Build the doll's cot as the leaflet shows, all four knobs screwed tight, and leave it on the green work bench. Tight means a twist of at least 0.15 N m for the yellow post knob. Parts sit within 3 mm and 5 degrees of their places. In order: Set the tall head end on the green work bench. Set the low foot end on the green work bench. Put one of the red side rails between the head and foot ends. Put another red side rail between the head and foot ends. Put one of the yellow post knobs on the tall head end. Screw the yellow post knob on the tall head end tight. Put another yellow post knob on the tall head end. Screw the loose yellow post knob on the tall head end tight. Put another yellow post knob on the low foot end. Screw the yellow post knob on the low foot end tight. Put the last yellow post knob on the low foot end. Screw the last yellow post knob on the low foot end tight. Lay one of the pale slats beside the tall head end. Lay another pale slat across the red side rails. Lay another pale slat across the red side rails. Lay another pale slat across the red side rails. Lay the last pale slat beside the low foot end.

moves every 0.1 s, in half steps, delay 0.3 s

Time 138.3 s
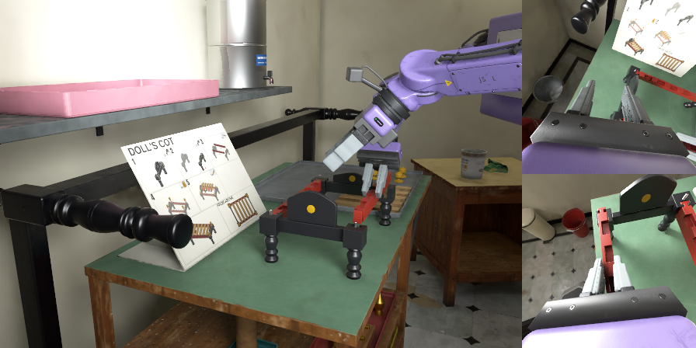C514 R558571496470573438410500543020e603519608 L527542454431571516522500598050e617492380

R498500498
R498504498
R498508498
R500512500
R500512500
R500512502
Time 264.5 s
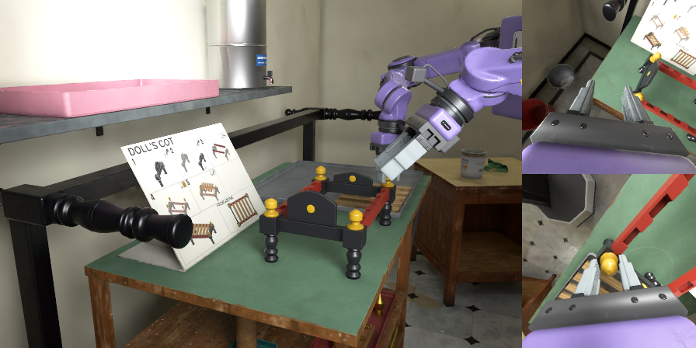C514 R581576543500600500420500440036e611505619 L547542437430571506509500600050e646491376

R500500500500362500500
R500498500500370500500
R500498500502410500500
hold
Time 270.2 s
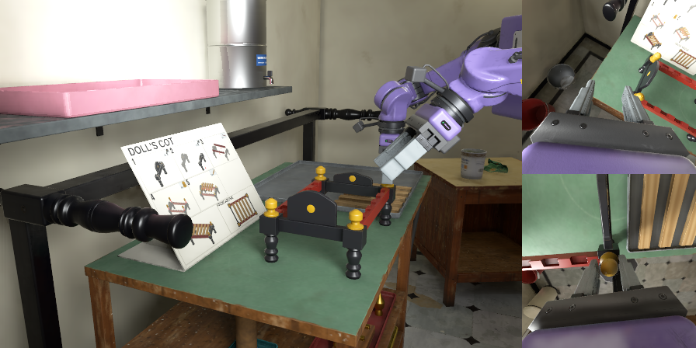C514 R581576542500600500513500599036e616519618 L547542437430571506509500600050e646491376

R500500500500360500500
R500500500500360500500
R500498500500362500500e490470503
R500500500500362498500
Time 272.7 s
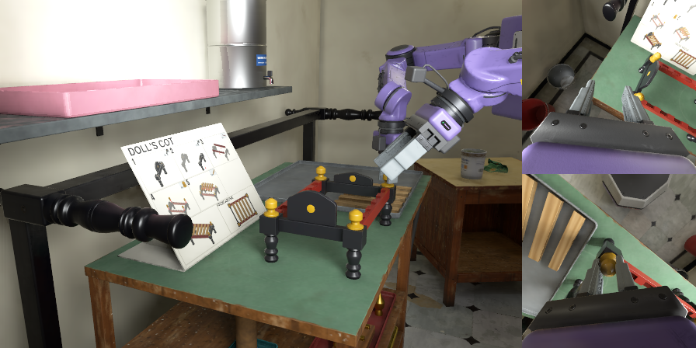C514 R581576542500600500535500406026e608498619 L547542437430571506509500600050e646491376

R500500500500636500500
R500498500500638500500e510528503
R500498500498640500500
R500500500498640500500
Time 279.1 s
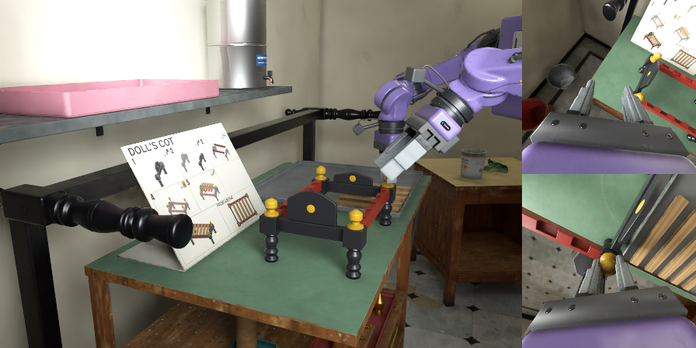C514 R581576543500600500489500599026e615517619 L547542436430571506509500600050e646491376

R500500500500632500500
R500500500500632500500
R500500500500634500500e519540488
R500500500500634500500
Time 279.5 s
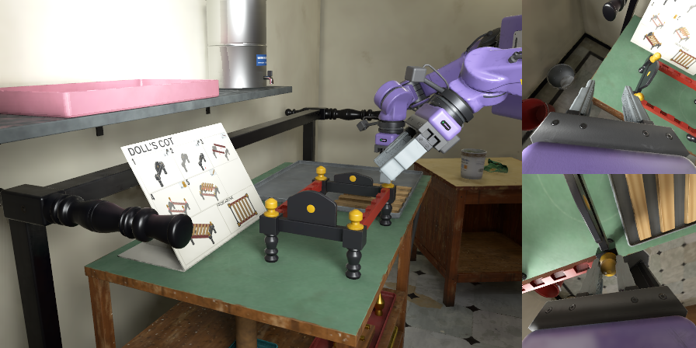C514 R581576543500600500575500567026e619524617 L547542437430571506509500600050e646491376

R500500500500636500500
R500500500500634500500
R498500498500626500500
R498500500500588500500
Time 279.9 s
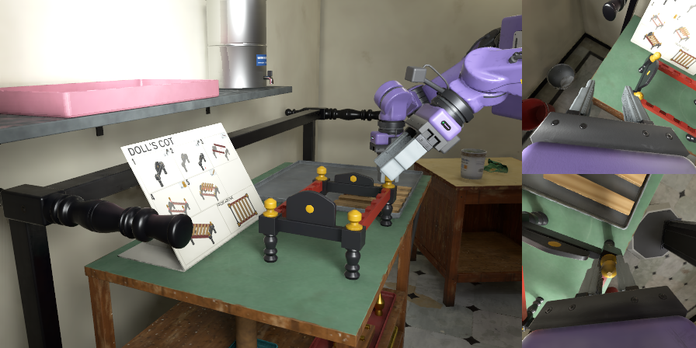C514 R581576543500600500600500498027e621530616 L547542437430571506509500600050e646491376

hold
hold
hold
R500500502500502500518
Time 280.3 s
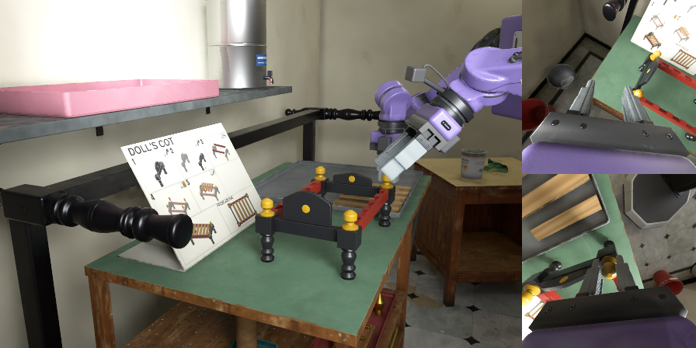C514 R581576542500600500576500435026e625536613 L547542436430571506509500600050e646491376

hold
R500500500
hold
hold
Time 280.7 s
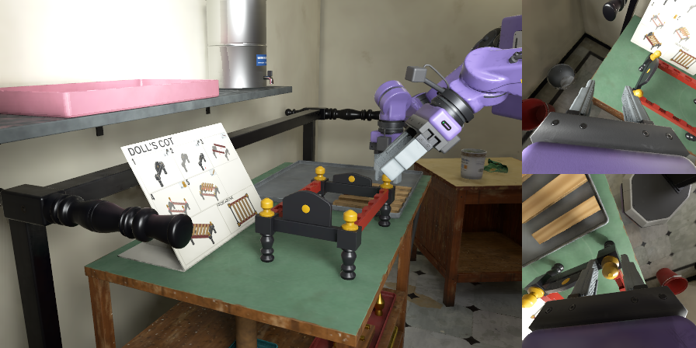C514 R581576543500600500575500434044e625536613 L547542437430571506509500600050e646491376

hold
R500486500
R500468502500496502500
R499442508504484504500
R498428520507468509497
R493440538515438517500
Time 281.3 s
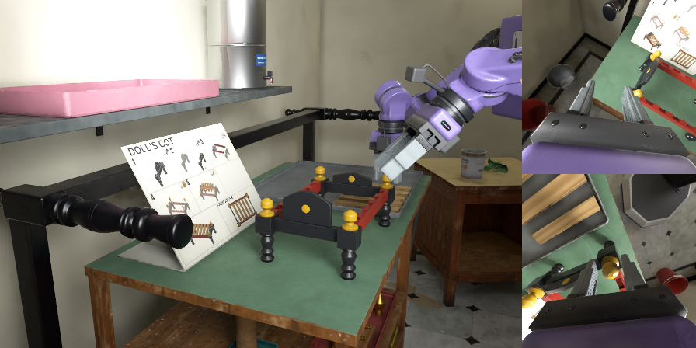C514 R581575542500600500575500434044e624535613 L547542437430571506509500600050e646491376

R491470553524410522500
R488506565534392525500e527448553
R486534571542384524500e542458552
R486558573548384520500e548466546
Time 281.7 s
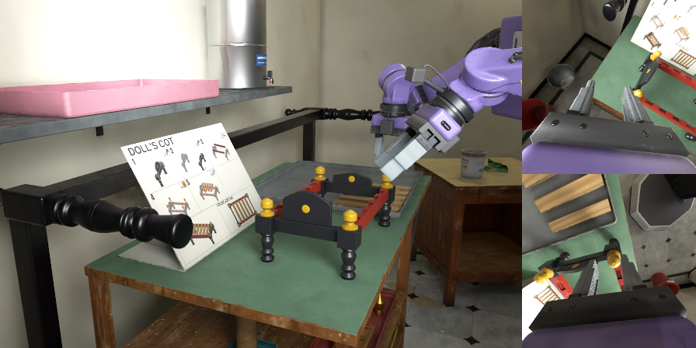C514 R580564546494600503586507450041e621528617 L547542436430571506509500600050e646491376

R486574573555386517500e548470542
R484590571561392513500e544484530
R484600567563400512500
R485604557555418509500
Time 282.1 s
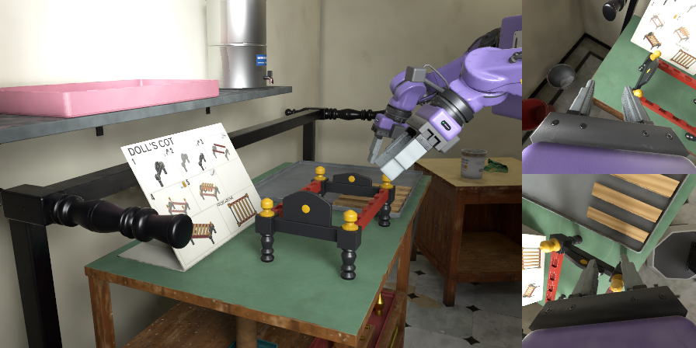C514 R577570560469594517591525532041e630518628 L547542437430571506509500600050e646491376

R488598543544440506500
R490576527526464504500
R495550514514482501500
R497524506
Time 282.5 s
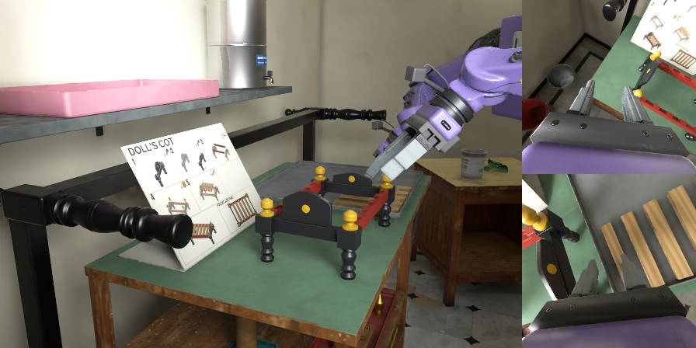C514 R574589572450583525554507584041e635518631 L547542437430571506509500600050e646491376

hold
hold
hold
R498506500
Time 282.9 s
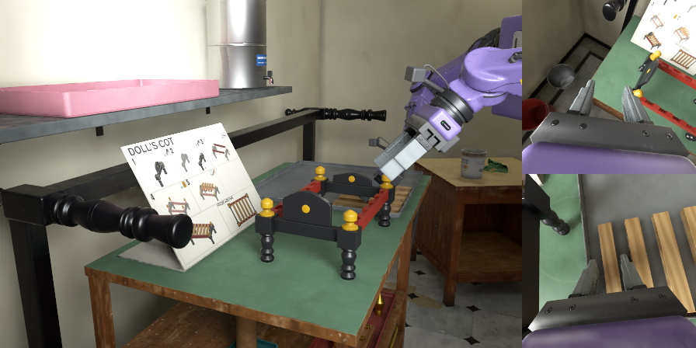C514 R573597575446580527543499590041e635520630 L547542437430571506509500600050e646491376

R496512500500500502500
R496522502
R496526502
R496526504498502500500
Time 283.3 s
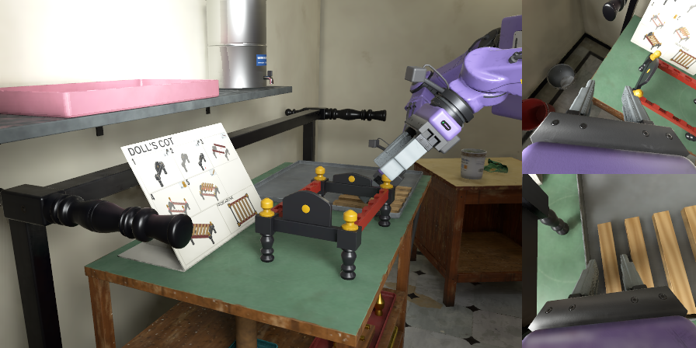C514 R573598575446580527543499590041e635520630 L547542437430571506509500600050e646491376

R496518502
R498510502
hold
hold
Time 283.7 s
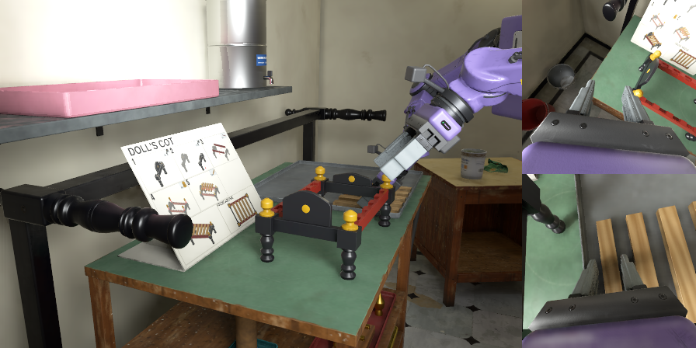C514 R572603575446580526544500590041e634522629 L547542437430571506509500600050e646491376

R500500500500498500460
hold
R500500500500500500500
hold
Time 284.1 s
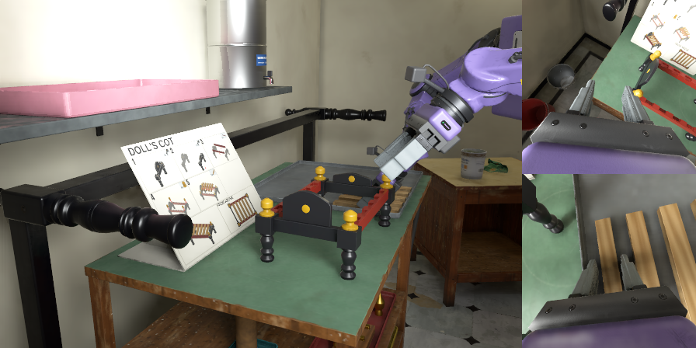C514 R572603575446580526544500590041e634522628 L547542437430571506509500600050e646491376

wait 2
R500486500
R500468500
R498434496
R495404492e503468516
R490378481e495466512
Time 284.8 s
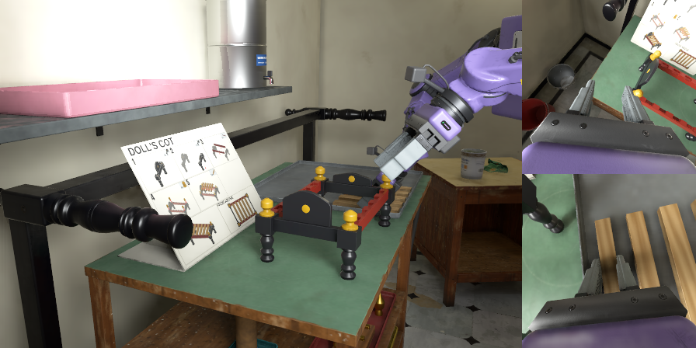C514 R572602575446580526544501590029e634521629 L547542437430571506509500600050e646491376

R483366470e482472502
R472368453
R461376436
R451394415
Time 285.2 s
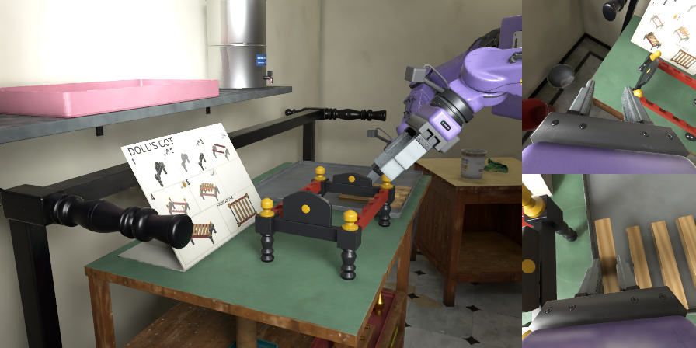C514 R571587573446580526544501590029e634516631 L547542437430571506509500600050e646491376

R443410401502502500500
R436434388
R430452379
R429472373e408506379
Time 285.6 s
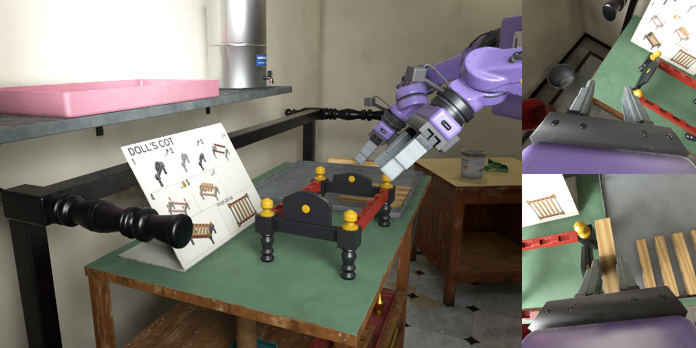C514 R563562560446580526544500590029e618514623 L547542437430571506509500600050e646491376

R427486371498500502500
R427502371
R427516371498500502500
R429528373
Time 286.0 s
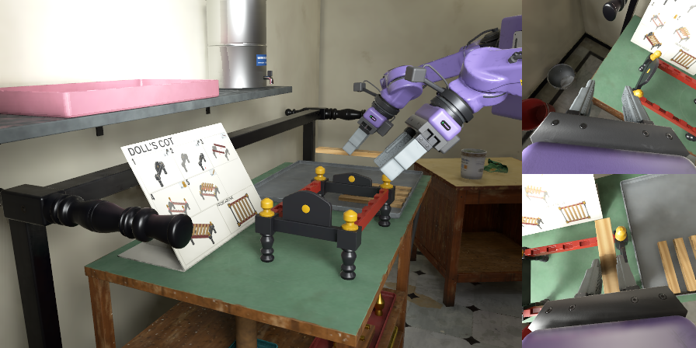C514 R550554538446580528545499589029e600514601 L547542437430571506509500600050e646491376

R429538375498500502500
R432548382
R436558388498500502500
R448564407
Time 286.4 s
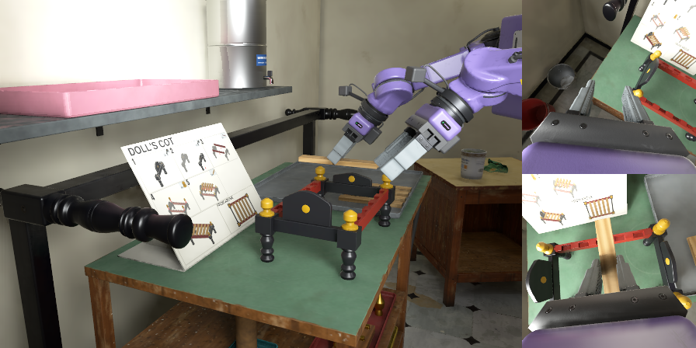C514 R539556517447580528546499589029e594516581 L547542437430571506509500600050e646491376

R460568430
R477556460
R489544483
R496524498
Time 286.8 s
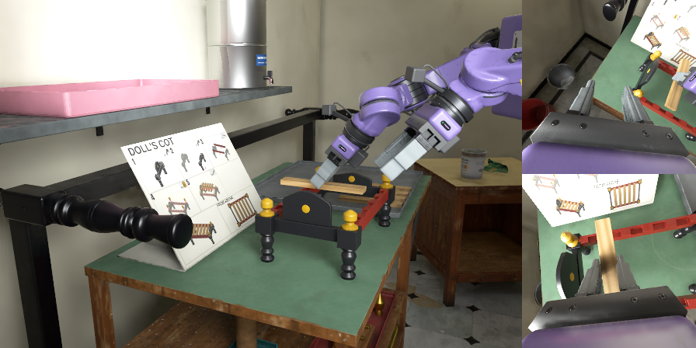C514 R526567495447580529547499588029e597519550 L547542436430571506509500600050e646491376

hold
hold
hold
hold
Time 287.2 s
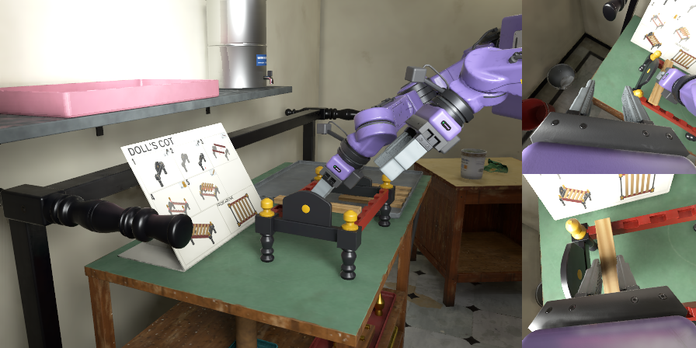C514 R524574491446580528546500589029e599521546 L547542437430571506509500600050e646491376

R500504500
R500510500
R502518500500502498500
R502522500
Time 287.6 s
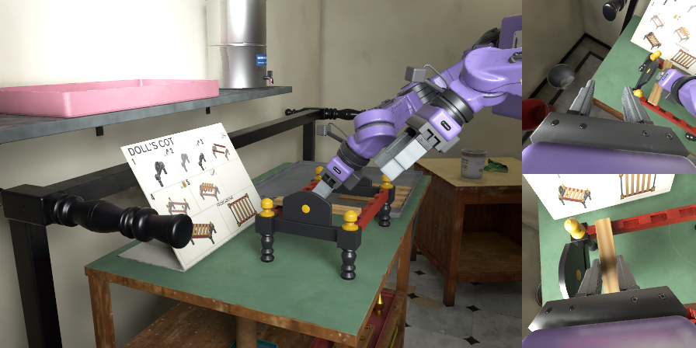C514 R524574491446580528546501589029e599521546 L547542436430571506509500600050e646491376

R500520500
R500514500
hold
hold
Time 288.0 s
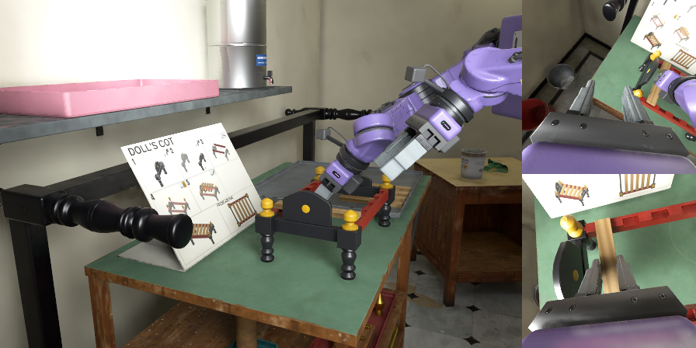C514 R524577491447580528547500588029e600522544 L547542437430571506509500600050e646491376

hold
R500502502502500500511
hold
hold
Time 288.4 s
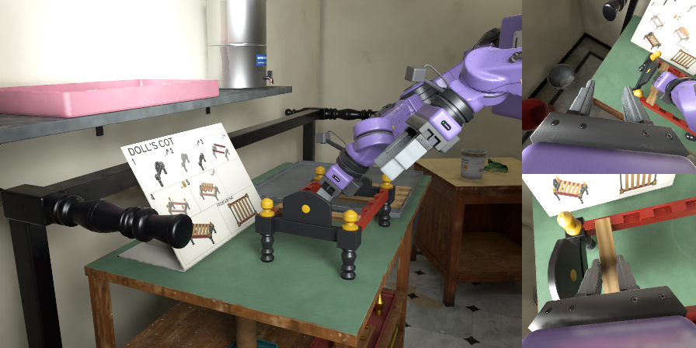C514 R524579491447580528547500588029e600522544 L547542437430571506509500600050e646491376

hold
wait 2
R500484500e499502506
R502466504
R508436519
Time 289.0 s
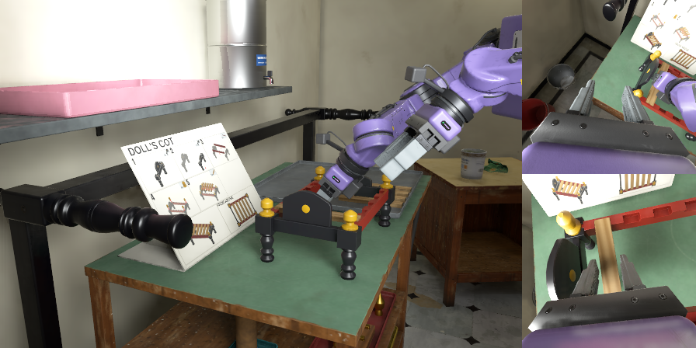C514 R524579491447580529547499588040e600522543 L547542437430571506509500600050e646491376

R517414540
R532410571500500502500
R548426597
R562450618502500500500
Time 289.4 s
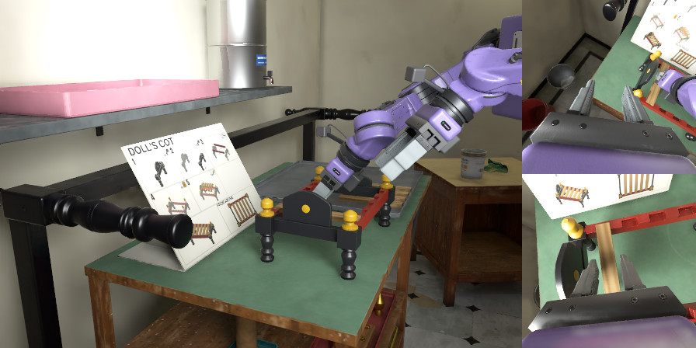C514 R525571493447580528547500588040e597521551 L547542436430571506509500600050e646491376

R569468629e507490649
R573486633502500498500
R575500633502500498500
R575512633
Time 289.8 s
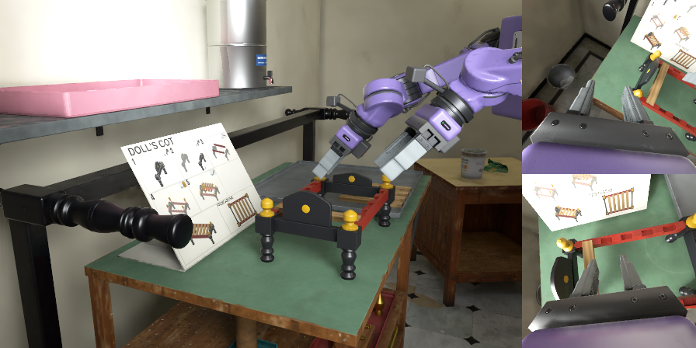C514 R533558510445579528546501589040e594517577 L547542437430571506509500600050e646491376

R575518633502500500500
R575526633
R573534631502500500500e598500621
R571544629e609496610
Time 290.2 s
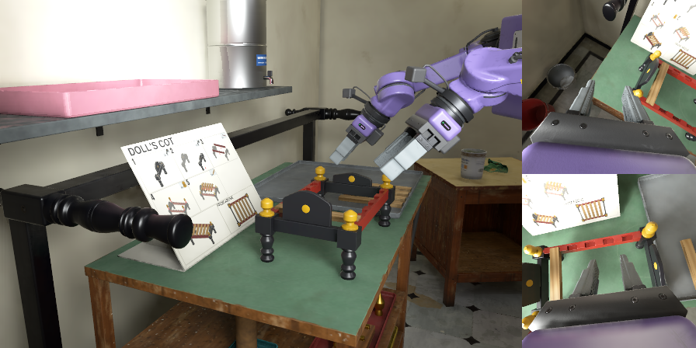C514 R545558532445579527545501589040e599517597 L547542437430571506509500600050e646491376

R569550627502500500500
R567560622
R566570616502498500500
R561584606
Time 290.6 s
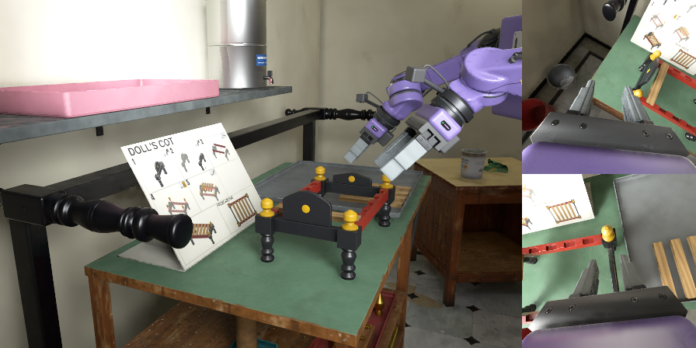C514 R560565559444578527545500590040e622516625 L547542437430571506509500600050e646491376

R554596595
R542602574502500500500
R531598555
R519576532
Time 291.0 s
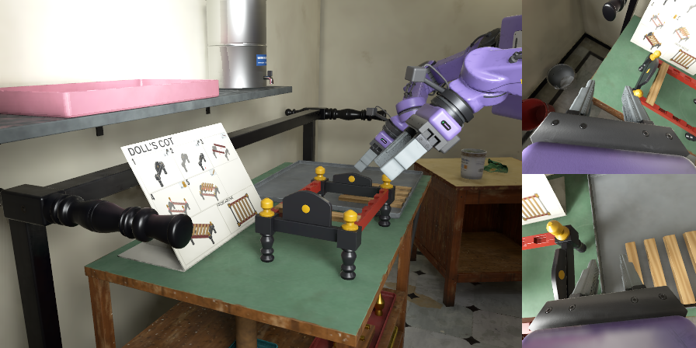C514 R571578580443578528544500590040e640508636 L547542437430571506509500600050e646491376

R511550517
R503526506
R502510502
hold
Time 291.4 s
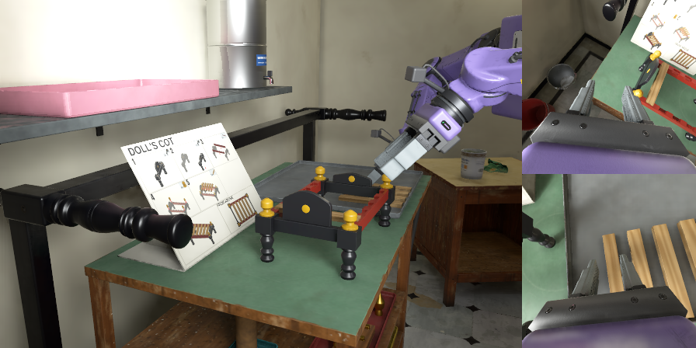C514 R576594589443577528544499590040e643509637 L547542437430571506509500600050e646491376

hold
hold
R498504500
R498512500
R496522500498500500500
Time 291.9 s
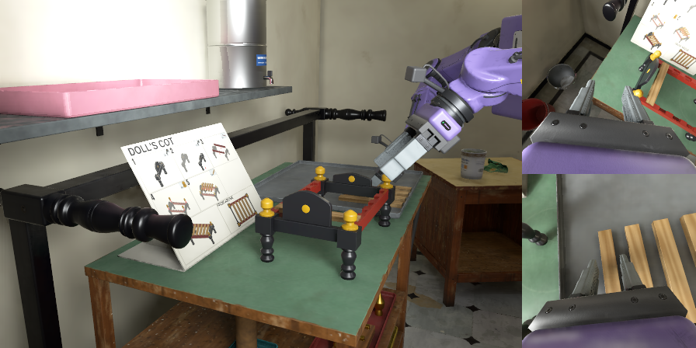C514 R577597590443577528544499590040e643510636 L547542437430571506509500600050e646491376

R496528500
R496526500e501518494
R498520502
hold
